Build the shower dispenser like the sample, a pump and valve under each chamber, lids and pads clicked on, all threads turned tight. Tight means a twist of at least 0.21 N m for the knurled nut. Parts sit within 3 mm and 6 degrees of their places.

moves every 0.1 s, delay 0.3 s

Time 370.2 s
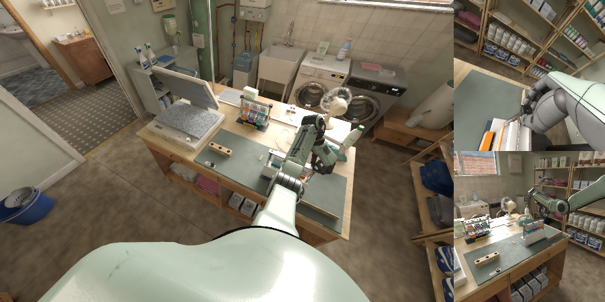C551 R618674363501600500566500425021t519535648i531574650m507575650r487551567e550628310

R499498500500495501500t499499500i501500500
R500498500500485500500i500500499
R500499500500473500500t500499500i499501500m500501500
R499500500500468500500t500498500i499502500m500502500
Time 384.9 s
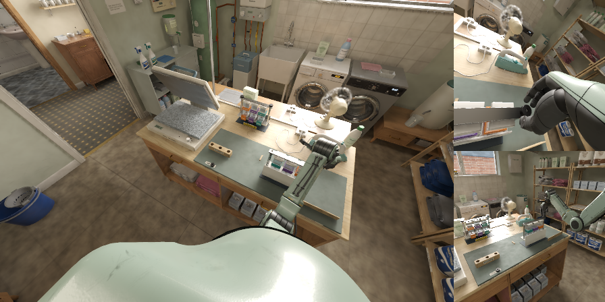C551 R618674363501600500582500558033t520530648i531582650m508582650r487549579e545652282

hold
hold
hold
hold
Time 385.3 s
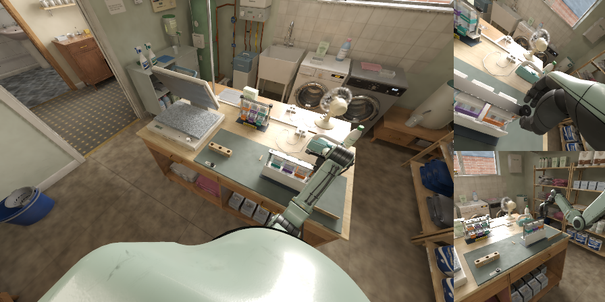C551 R618674363500600501562499578033t520530648i531582650m508582650r487549579e547651280

R501501500
hold
hold
R500500500
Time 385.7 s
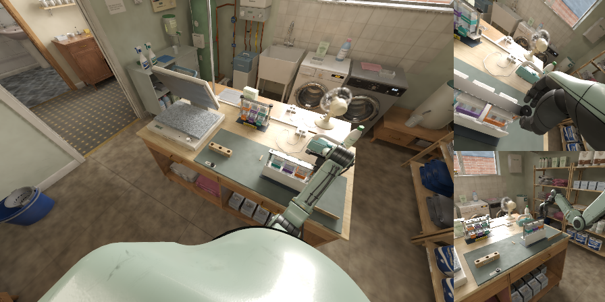C551 R618674363500600501563499578033t520530648i531582650m508582650r487549579e547651280

hold
hold
R500501500500501500500t500502500i500496500m500496500
R500503500500502500500t500504500i500494500m500494500
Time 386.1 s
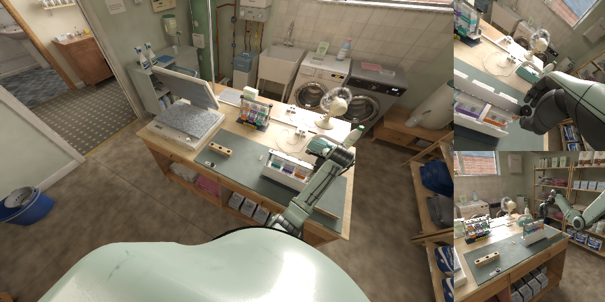C551 R618674363500600501563499578033t520530648i531582650m508582650r487549579e548651280

R500502500500503500500t500504500i500494500
R500500500500505500500t500504500i500494500m501494500
R500500500500515500500t500499500i500494500m501494500
R500500501500526500500t500501500i499498500m500499500
R499500500499530500500t501512497i499495498m499495497r500500499
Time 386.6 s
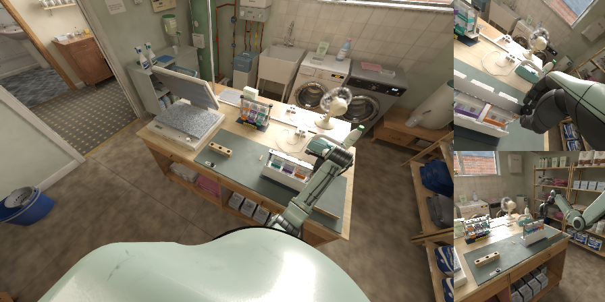C551 R618675363500600501566499575025t520533649i531576650m508576650r487549579e547652280

R499501499499529500500t503525493i498491496m499489494r500500496
R500500499499519499500t505532489i498486495m499482492
Rt507531490i498488496m499481492r500500496
R501500499500501500500t507528491m499484493r500500497
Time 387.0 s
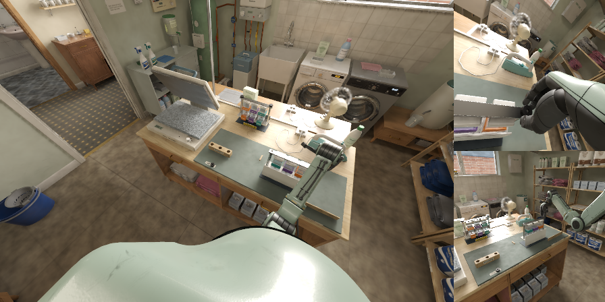C551 R618675363500600501586500551024t518532649i531574650m508577651r487549579e544652283

Rr500500497
R500500499500502500500t506531489i497486495m498484493r500501497
R500500500500515500500r500501497
R500500500500527500500m499484493r500501497
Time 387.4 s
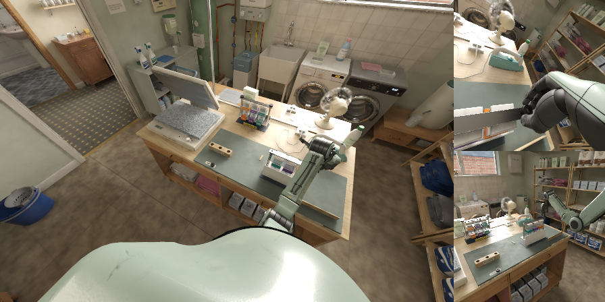C551 R618675363501600501593499536021t518534648i532573650m509575650r487549574e543651285

R500500500499520500500r500501497
R500500500499507500500
hold
Rt507530489r500501499
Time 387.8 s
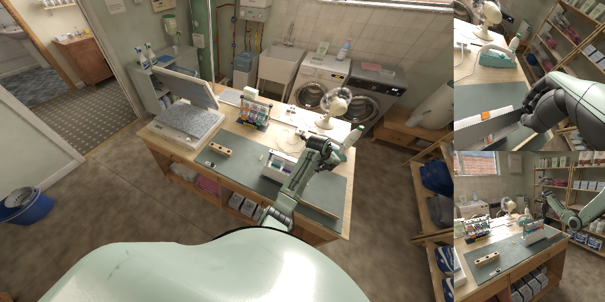C551 R618675363500600501599499512020t518535648i532573650m507574650r487550570e542649290

R501500499500503500500
R500500499500516500500
R500500499500527500500
R500500499500521500500t507527491i497487495m500486493
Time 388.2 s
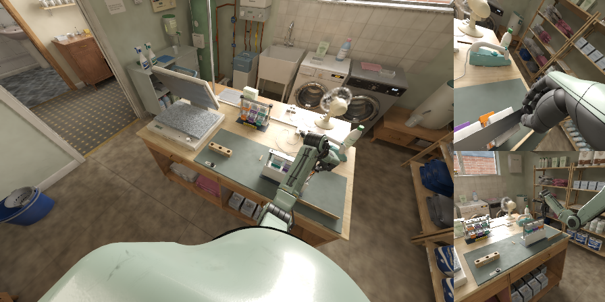C551 R618675363500600500600499509020t518535648i532573650m508574650r487551568e542649290

R500499499t508528490m499485493
Rt508530490i496486495m499484493
hold
R500500499499503500500
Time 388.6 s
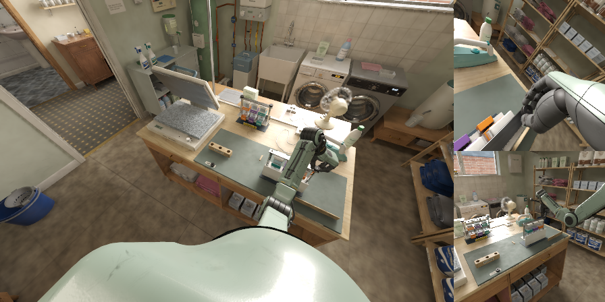C551 R618675363501600501598499482020t518535648i532572650m508575650r487552568e543645295

R500500499499516500500
R500500499500527500500
R500500499500520500500
Rt511530489
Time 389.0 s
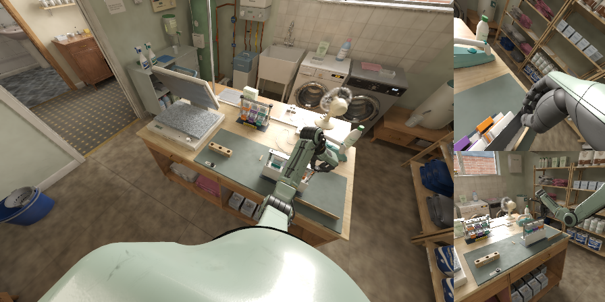C551 R618675363501600500597499477020t518535648i531573650m507575650r487552568e544643298

R499499498500502500500
Rt514530489
hold
Rt509523493i498490497m500487495
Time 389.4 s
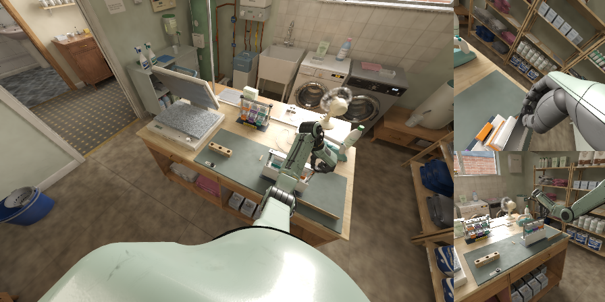C551 R618675363501600500590499456019t515535648i531572650m508575650r487552568e545639301

R500500499500499501500t502508498i499496499m500495498
R500499499500498501500t499500500i500500499m499500500
R500498499500498500500t499499500i500501500m500501500
R499497499500495500500
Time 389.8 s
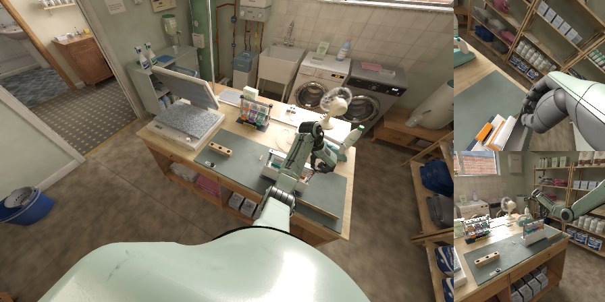C551 R618675363501600500590499456020t518535648i531573650m508575650r487552568e545639301

R499498500500482500500t499500500i500501500m500501500
R500499500500470500500t499498499i499502499m500503499
R500500499500471500500t500495499i499507499m500507499r500499503
R500500499500477500500t502495500i499508500r500499506
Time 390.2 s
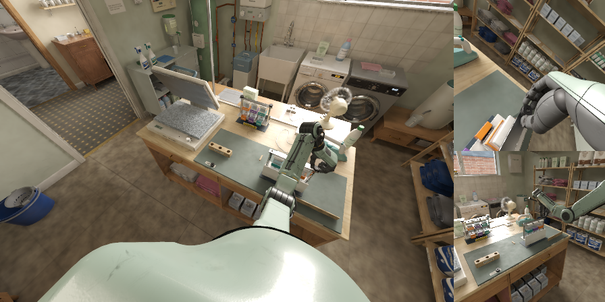C551 R618674363500600500593500463024t517533649i532575650m508577651r487552568e544642298

R500501500501480500500t502498500i500506500m500503500r500499506
R500502501501483500500t502501500i500501500r500499507
R500501500500490500500t501502500i500499500r500499506
Rr500498505
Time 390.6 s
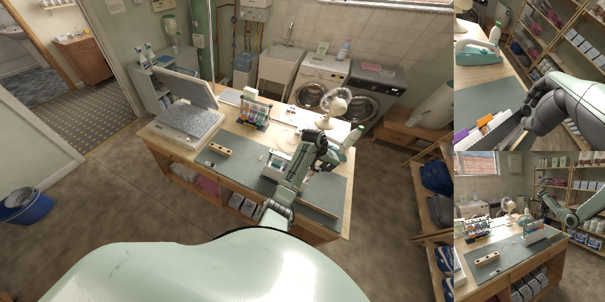C551 R618674363500600500600500499034t517529648i530581649m508582650r487551571e543647293

R500500500
hold
Rm501499500
Rt501503500i500496500m501496500
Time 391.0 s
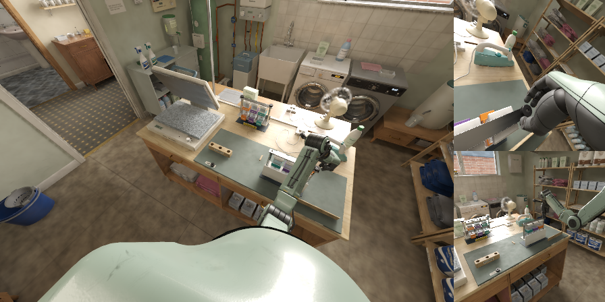C551 R618674363500600500599500516034t519530648i530582650m508583650r487548579e542649289

Rm500495500
Rt501503500i500496500m500495500
Rt500503500i500496500m500495500
Rt500498500i500496500m500495500
